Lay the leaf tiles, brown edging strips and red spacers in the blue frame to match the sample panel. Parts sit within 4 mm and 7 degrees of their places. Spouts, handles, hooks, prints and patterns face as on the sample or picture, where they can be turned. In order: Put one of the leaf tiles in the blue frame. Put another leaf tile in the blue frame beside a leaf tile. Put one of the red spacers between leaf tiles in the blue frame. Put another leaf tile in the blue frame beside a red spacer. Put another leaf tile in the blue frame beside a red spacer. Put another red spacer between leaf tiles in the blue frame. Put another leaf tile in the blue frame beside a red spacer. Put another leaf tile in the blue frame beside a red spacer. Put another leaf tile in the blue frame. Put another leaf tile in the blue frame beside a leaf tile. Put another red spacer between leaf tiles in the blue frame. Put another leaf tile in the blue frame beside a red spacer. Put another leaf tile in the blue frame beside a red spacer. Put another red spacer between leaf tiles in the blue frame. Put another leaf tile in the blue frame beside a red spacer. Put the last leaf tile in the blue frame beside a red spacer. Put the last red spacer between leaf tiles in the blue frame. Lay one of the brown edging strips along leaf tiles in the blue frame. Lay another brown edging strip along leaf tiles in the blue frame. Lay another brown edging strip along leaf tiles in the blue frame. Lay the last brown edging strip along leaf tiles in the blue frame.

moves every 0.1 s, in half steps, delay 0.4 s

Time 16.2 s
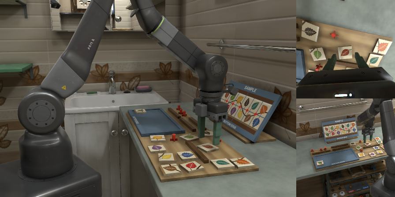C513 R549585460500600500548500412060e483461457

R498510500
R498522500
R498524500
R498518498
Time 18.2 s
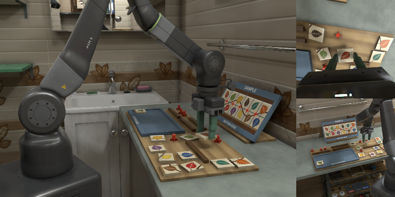C513 R546580467500600500537500407050e478458459

R451498618502558500500
R453498618502558500500
R453498618502560500500
R453500618502560500500
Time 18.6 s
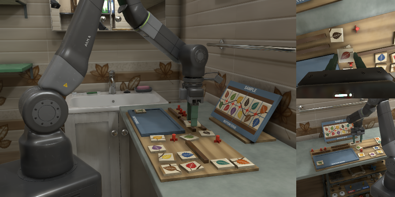C513 R537578491500600499497499400050e472458468

R453500618502558500500
R453498618502558500500
R453498616502558500500
R455500616502558500500
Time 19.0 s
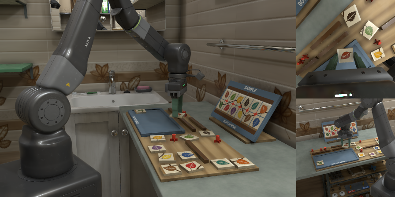C513 R526578517500600500454500411050e466459480

R455504616502558500500
R457506612502558500500
R461510595502550500500
R470512577502538500500
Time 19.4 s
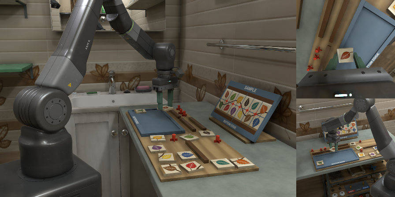C513 R516578544501600500420501440050e462464492

R482510548502524500500
R492508521502512500500
R496502504
hold
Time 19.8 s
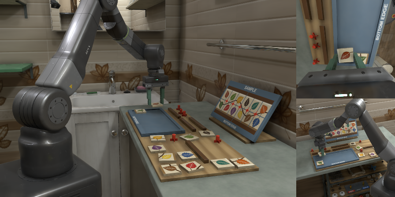C513 R508581565501600500404501473050e459471504

R500498498
hold
hold
hold
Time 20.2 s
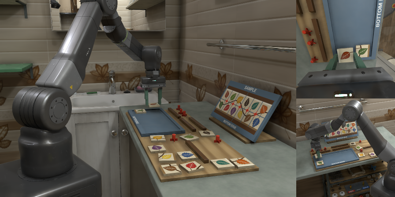C513 R506582569501600500402501478050e459473506

R502498496
R502498494
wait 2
R500498498
hold
R500504498
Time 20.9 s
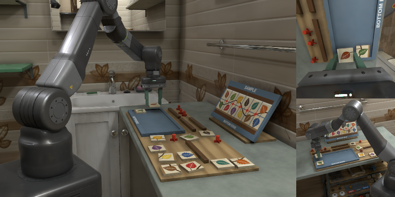C513 R507582568501600500403501478050e459473506

R500518500500502500500
R500526500
R500522498
R500516498
R498510500
R498506502
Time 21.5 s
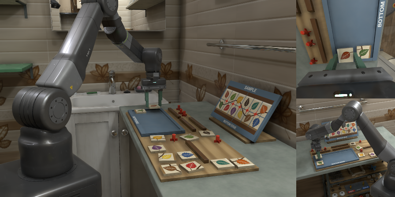C513 R507586568501600500402501479050e460474508

hold
R500500498500500500504
hold
hold
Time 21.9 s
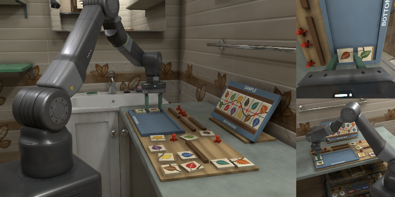C513 R507588569501600500402501479050e460476509

hold
hold
hold
R500490498
R500482498
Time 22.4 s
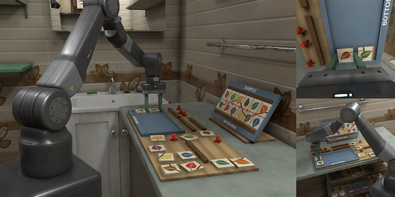C513 R507589569501600500402501479054e460476509

R502474500
R506468502
R523466506500504500500
R539470515500510500468
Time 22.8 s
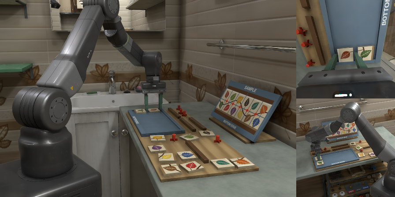C513 R507587569501600500402501479054e460475508

R560480523500514502500
R576490528500516502500
R585498534500516500500
R583504534500516500500
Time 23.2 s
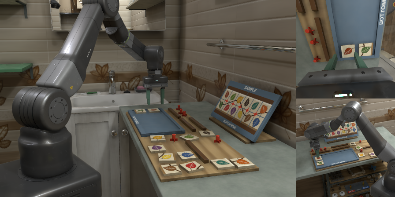C513 R512580571501600500402501482054e461475508

R570510527500516500500
R556510520502512500500
R535508513502506500500
R517506507500504500500
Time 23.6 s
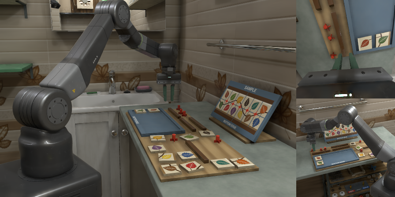C513 R529580579500600499400500494022e472488514

R504502502
hold
hold
R500512498
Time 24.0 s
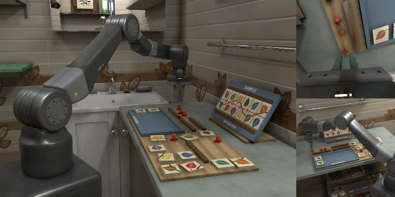C513 R538582582499600500400499501022e477496518

R500526498
R498528496
R498518498
R500510498
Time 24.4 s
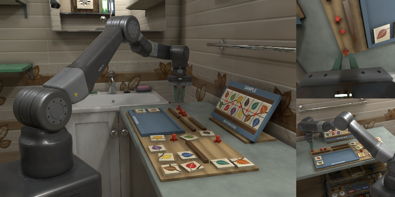C513 R538583582500600500400500501022e478497518

R500504498502500500487
hold
hold
hold
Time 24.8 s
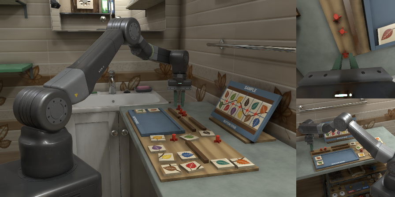C513 R538588582500600500400500501022e478499519

hold
hold
hold
R500490498500500500497
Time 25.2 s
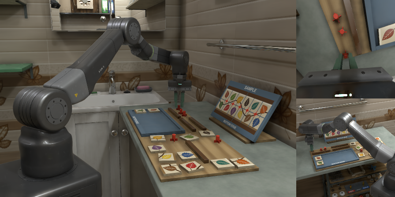C513 R538588582500600500400500501011e478498519

R498478496
R496464494
R489456493500498500500
R473456482500494500500
R452460470500492500500
R426472456500488500500
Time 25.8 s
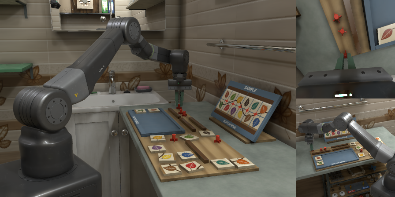C513 R538585582500600500400500501011e477496518

R409488443500484500500
R399500438500482500500
R401506439500484500500
R414514447498486500500
